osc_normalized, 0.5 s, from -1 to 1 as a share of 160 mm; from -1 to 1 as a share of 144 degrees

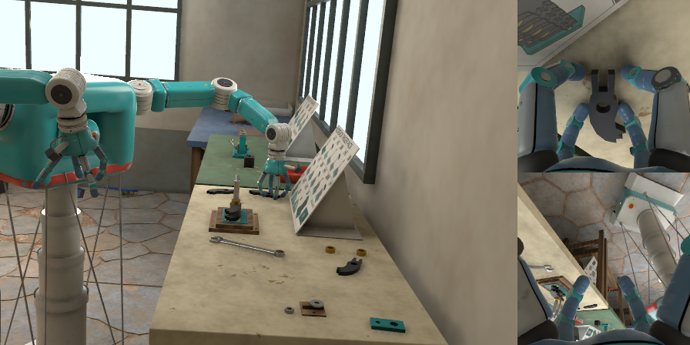R 475 -315 206, -8 27 -96, -89 41 19, 118, tips 0 -98 106, 99 0 106, 0 33 123, -33 0 124. L 468 516 12, -1 0 -100, 71 -71 -1, 50, tips 0 32 123, 33 0 123, 0 -32 123, -31 0 123. Base. Camera 1460 -1147 549, -52 82 -23, 83 55 8

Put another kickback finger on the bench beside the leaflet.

[0.000, 0.000, 0.000, 0.000, 0.000, 0.000, -0.87, 0.000, 0.000, 0.000, 0.000, 0.000, 0.000, 0.000, 0.000, 0.000, 0.000, 0.000, 0.000, 0.000, 0.000, 0.000, 0.000, 0.000, 0.000, 0.33, 0.000, -0.040, 0.001, -0.035, 0.000, 0.006, 0.000, -0.020, 0.001, -0.006, 0.000, 0.001, 0.000, 0.000, 0.000]
